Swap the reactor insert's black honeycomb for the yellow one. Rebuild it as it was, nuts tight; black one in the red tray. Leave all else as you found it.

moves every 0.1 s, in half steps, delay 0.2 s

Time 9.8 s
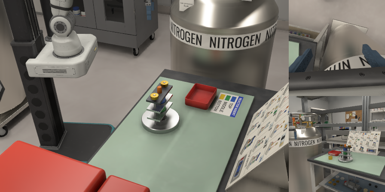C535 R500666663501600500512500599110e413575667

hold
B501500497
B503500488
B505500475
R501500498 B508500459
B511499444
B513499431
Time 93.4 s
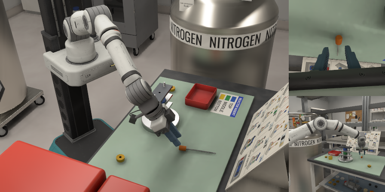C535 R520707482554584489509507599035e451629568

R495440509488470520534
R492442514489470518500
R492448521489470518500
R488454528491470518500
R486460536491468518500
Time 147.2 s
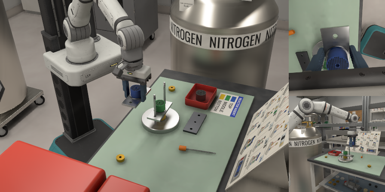C535 R488677510500600500410500544054e445599590

R569500552
R553502541
R536500528
R517500513
hold
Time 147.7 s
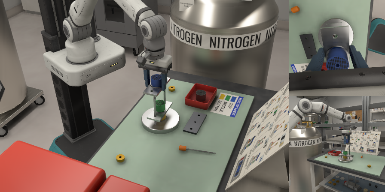C535 R503677521500600500410500544054e451598595

R499498502
hold
R500498500
R500506500
R498514499500498500500
R498516499
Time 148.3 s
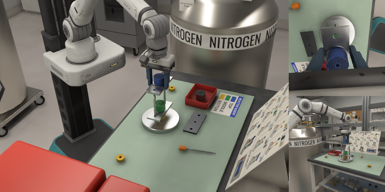C535 R505678522500600500410500544054e452599595

R500512500
R499506502
hold
hold
hold
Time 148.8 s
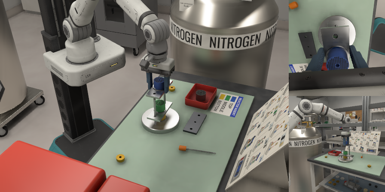C535 R505681522500600500410500543054e452599595

R500506500
R500516500
R500520500
R500516500
R498508499
R498502499
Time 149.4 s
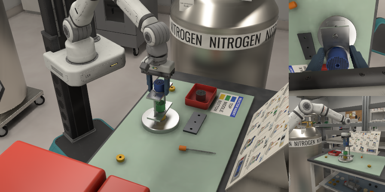C535 R505685522500600500410500543054e452600594

hold
hold
R500512500
R500530500
R499542502
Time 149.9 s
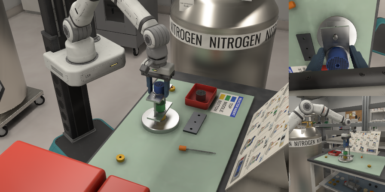C535 R505686522500600500410500543054e453601593

R499540502
R499532502
R500522500
hold
hold
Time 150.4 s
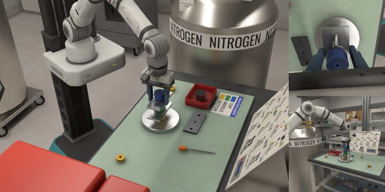C535 R505696522500600500410500543054e454603591

hold
R499500502500500500514
hold
hold
hold
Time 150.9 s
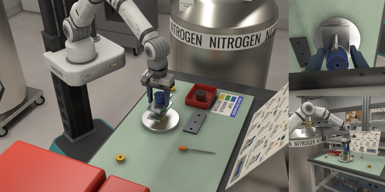C535 R505697522500600500410500543061e454603591

R500496500
R500478500
R500456500
R502432499
R513422497
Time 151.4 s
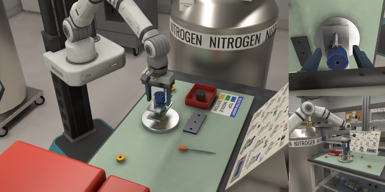C535 R505693522500600500410500543068e454602592

R547448494
R581486491
R597518487
R591534487
R575554491
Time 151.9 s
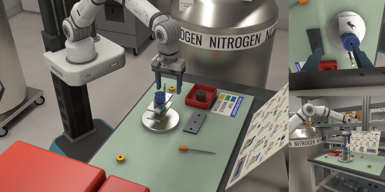C535 R517682520500600500410500543068e458605592

R560574492
R550582493
R539578494
R530562498
R521542499
